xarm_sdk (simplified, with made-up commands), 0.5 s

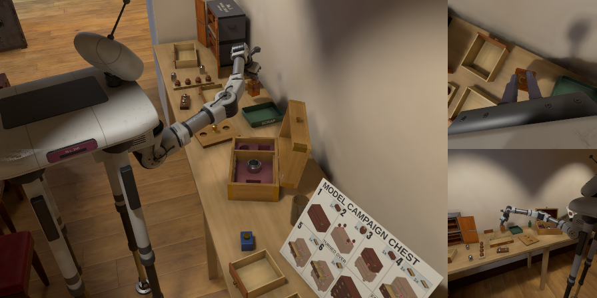R 928 373 134, 48 22 -85, 43 -90 1, 19. Base. Camera -56 -1166 1115, 36 70 -62, 88 -48 -3
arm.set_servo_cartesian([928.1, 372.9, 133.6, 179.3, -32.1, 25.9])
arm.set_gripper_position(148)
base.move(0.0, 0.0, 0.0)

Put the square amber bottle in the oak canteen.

arm.set_servo_cartesian([886.0, 288.3, 188.4, 179.5, -32.3, 18.8])
arm.set_gripper_position(1)
